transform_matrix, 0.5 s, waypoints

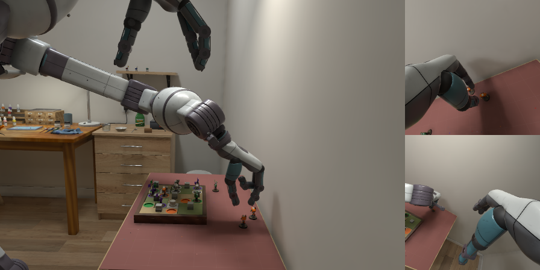R 653 -233 1214, 0 0 -100, 100 0 0, 119, tips 21 -14 152, 30 130 154, 6 130 155. L 858 -21 856, 0 0 -100, -98 -17 1, 10, tips 21 -36 153, 23 -80 155, 9 -54 92. Base. Camera 726 -764 1181, 1 98 -19, 100 -1 3
right matrix: 0.000 1.000 -0.001 0.653 1.000 0.000 0.000 -0.233 0.000 -0.001 -1.000 1.214; gripper: 0.119; thumb: 0.021 -0.014 0.152; index: 0.030 0.130 0.154; middle: 0.006 0.130 0.155
left matrix: 0.174 -0.985 -0.005 0.858 -0.985 -0.174 -0.001 -0.021 0.000 0.005 -1.000 0.856; gripper: 0.010; thumb: 0.021 -0.036 0.153; index: 0.023 -0.080 0.155; middle: 0.009 -0.054 0.092
base: 0.000 0.000 0.000

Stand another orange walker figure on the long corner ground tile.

right matrix: 0.000 1.000 -0.001 0.653 1.000 0.000 0.001 -0.234 0.001 -0.001 -1.000 1.214
left matrix: 0.086 -0.996 -0.003 0.859 -0.996 -0.086 0.002 -0.034 -0.002 0.002 -1.000 0.824; thumb: 0.021 -0.037 0.153
